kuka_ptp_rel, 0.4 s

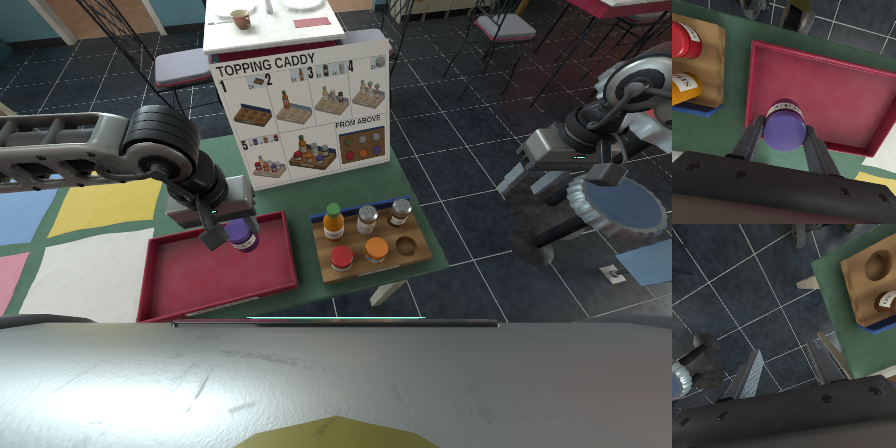R joints 60 77 -66 111 -98 87 -147, 378 -369 172, 0 0 -100, 0 100 0, 58. L joints 76 58 -93 136 -106 85 -88, 295 186 148, 0 0 -100, -23 97 0, 49. Torso joints 477. Base. Head 0 62. Camera 104 0 531, 47 0 -88, 0 -100 0

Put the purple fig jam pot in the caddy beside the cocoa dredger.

L: PTP_REL {A1 -0.02, A2 -19.24, A3 -1.73, A4 0.31, A5 -1.32, A6 3.84, A7 19.26}
L: GRIP(43.5)
